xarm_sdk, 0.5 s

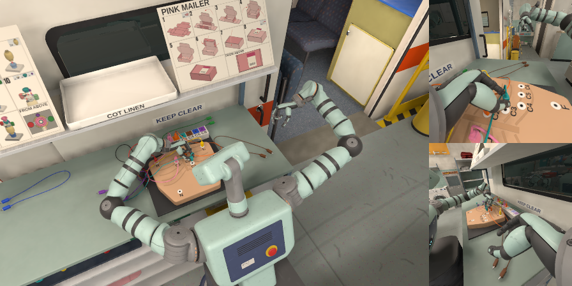R 432 -362 199, -51 57 -64, 74 67 0, 16, tips 13 19 104, 13 59 105, 5 37 62. L 517 33 96, -57 -39 -73, -53 85 -4, 3, tips 11 -27 105, 14 -47 106, 6 -38 53. Base. Camera -226 263 1096, 58 -27 -76, -44 -90 -2
right.set_servo_cartesian([431.6, -361.5, 199.3, 179.9, -50.0, 132.2])
right.set_gripper_position(170)
right.move_thumb(13.2, 19.4, 104.0)
right.move_index(13.3, 59.3, 105.0)
right.move_middle(4.8, 36.9, 62.0)
left.set_servo_cartesian([516.6, 33.1, 95.6, -177.1, -43.3, -150.0])
left.set_gripper_position(31)
left.move_thumb(11.1, -27.2, 104.5)
left.move_index(14.4, -47.2, 106.5)
left.move_middle(5.6, -38.2, 52.6)
base.move(0.0, 0.0, 0.0)

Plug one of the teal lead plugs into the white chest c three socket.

right.set_servo_cartesian([431.6, -361.8, 199.2, 179.9, -50.0, 132.2])
right.set_gripper_position(172)
right.move_thumb(13.3, 19.4, 103.7)
right.move_index(13.1, 60.1, 105.0)
right.move_middle(4.7, 36.9, 62.1)
left.set_servo_cartesian([517.2, 32.4, 83.9, -183.6, -45.0, -145.4])
left.set_gripper_position(0)
left.move_thumb(14.1, -41.2, 100.5)
left.move_index(16.4, -32.2, 100.5)
left.move_middle(5.6, -37.7, 52.9)
base.move(0.1, 0.0, 0.0)
